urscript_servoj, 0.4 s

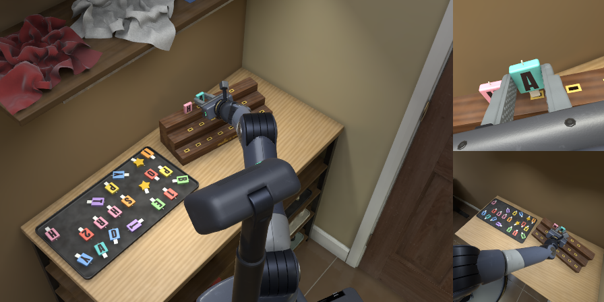R joints 18 69 54 105 30 57, 832 -137 167, 91 21 -35, 24 -97 5, 31. Torso joints 536. Base. Camera -463 421 1461, 59 -31 -74, -42 -91 4
servoj([0.3133, 1.1990, 0.9344, 1.8408, 0.5218, 0.9991])
rq_move(182)
set_torso([0.536])
set_base([0.000, 0.000, 0.0000])

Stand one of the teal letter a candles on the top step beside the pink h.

servoj([0.3092, 1.2180, 0.9127, 1.8739, 0.5139, 1.0254])
rq_move(191)
